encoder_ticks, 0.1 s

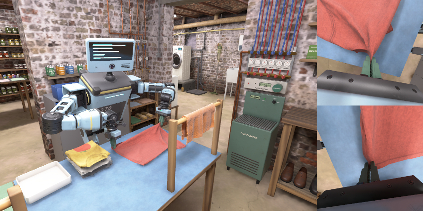R joints 112 47 -95 129 81 -85 -13, 385 -177 848, 0 0 -100, 100 10 0, 5. L joints 110 62 -85 123 92 -78 -26, 428 227 891, 1 -25 -97, -100 -7 1, 4. Torso joints 387. Base. Camera 1307 -733 1478, -65 69 -32, 73 69 1
3326,2585,962,3512,2966,1084,1895,5,3302,2751,1082,3443,3098,1164,1755,4,387,0,0,2048

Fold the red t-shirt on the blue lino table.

3326,2596,962,3515,2966,1084,1887,6,3291,2726,1066,3435,3061,1153,1775,1,387,0,0,2048
